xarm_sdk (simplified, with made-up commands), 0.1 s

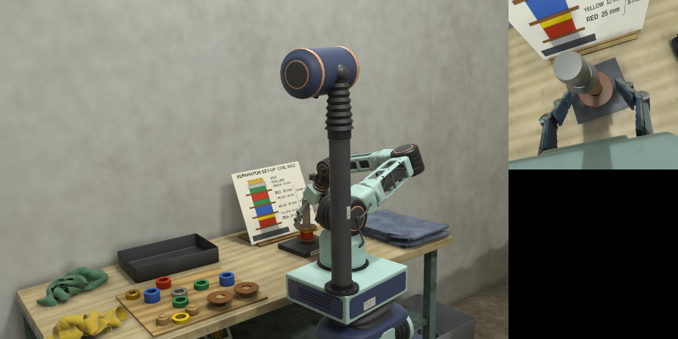R 526 -373 978, 47 -6 -88, -14 -99 0, 97. Base. Camera -942 1148 1674, 74 -63 -22, -66 -75 -5
arm.set_servo_cartesian([525.5, -372.6, 978.2, -179.9, -28.3, -7.8])
arm.set_gripper_position(597)
base.move(0.0, 0.0, 0.0)

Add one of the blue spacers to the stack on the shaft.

arm.set_servo_cartesian([501.7, -349.4, 1006.6, -179.8, -28.0, -8.1])
base.move(0.0, 0.2, 0.0)
